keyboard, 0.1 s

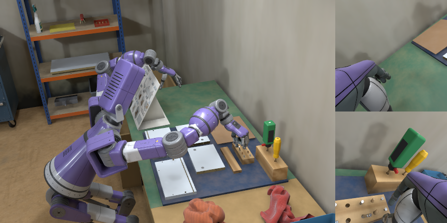R 283 1061 1513, 4 100 -3, 84 -5 -54, 11, tips 15 29 124, 16 64 125, 6 44 74, -10 40 66. L -47 986 2057, 0 100 0, -98 0 -19, 96, tips 15 12 123, 21 -106 124, 4 -106 125, -13 -107 122. Base. Camera 1999, -3 49 87, 100 6 0

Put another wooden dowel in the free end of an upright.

R> d2 f9 w2 e1
